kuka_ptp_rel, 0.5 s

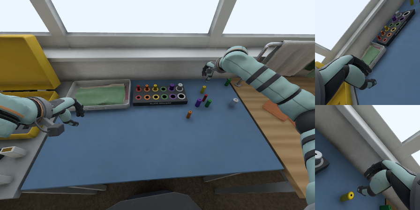R joints 61 66 -37 87 73 -74 59, 668 -347 92, 8 0 -100, 99 -8 8, 33, tips 13 17 105, 18 62 105, 3 62 106. L joints 51 71 -22 142 95 -111 97, 441 206 148, 0 0 -100, -98 17 0, 20, tips 13 -23 105, 18 -55 105, 3 -56 105. Torso joints 150. Base. Head -8 38. Camera 209 -12 491, 60 -11 -79, -14 -99 4

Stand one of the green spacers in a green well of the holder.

R: PTP_REL {A1 -1.65, A2 3.47, A3 3.77, A4 -15.01, A5 8.88, A6 6.76, A7 -20.45}
R: GRIP(33.4)
L: GRIP(20.4)
